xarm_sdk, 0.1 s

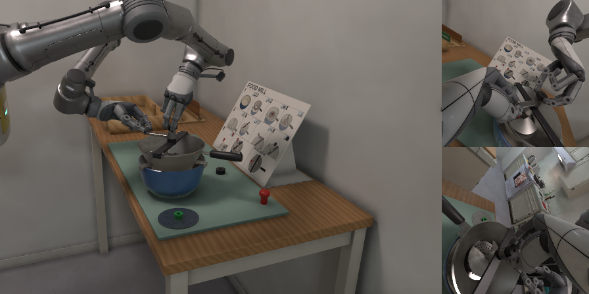R 565 -166 221, -26 16 -95, -61 -80 3, 25, tips 15 30 134, 26 71 135, 6 71 135, -11 46 60. L 499 -111 198, 55 -68 -50, -78 -63 0, 0, tips 17 -39 133, 17 -65 135, 7 -47 79, -11 -43 70. Base. Camera 220 -1248 560, 40 85 -34, 91 -41 4
right.set_servo_cartesian([564.9, -165.5, 221.2, 178.1, 17.5, -37.9])
right.set_gripper_position(202)
right.move_thumb(15.2, 30.2, 134.1)
right.move_index(26.1, 70.8, 135.5)
right.move_middle(6.3, 71.1, 135.0)
right.move_ring(-10.9, 46.5, 60.0)
left.set_servo_cartesian([498.7, -110.5, 198.3, -179.5, -60.3, -51.7])
left.set_gripper_position(0)
left.move_thumb(16.8, -39.5, 133.0)
left.move_index(17.0, -64.6, 134.8)
left.move_middle(6.9, -46.9, 78.8)
left.move_ring(-10.7, -43.2, 70.2)
base.move(0.0, 0.0, 0.0)

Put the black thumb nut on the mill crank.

right.set_servo_cartesian([564.1, -167.4, 220.2, 178.0, 17.5, -64.8])
right.set_gripper_position(80)
right.move_thumb(15.2, 47.9, 129.1)
right.move_index(25.0, 63.7, 133.9)
right.move_middle(6.5, 63.7, 132.7)
right.move_ring(-10.9, 45.9, 60.3)
left.set_servo_cartesian([498.6, -110.9, 197.9, -179.4, -60.1, -51.7])
left.set_gripper_position(79)
left.move_thumb(15.4, -32.6, 134.4)
left.move_index(16.2, -68.9, 135.9)
left.move_middle(6.8, -47.1, 80.3)
left.move_ring(-10.7, -43.4, 71.6)
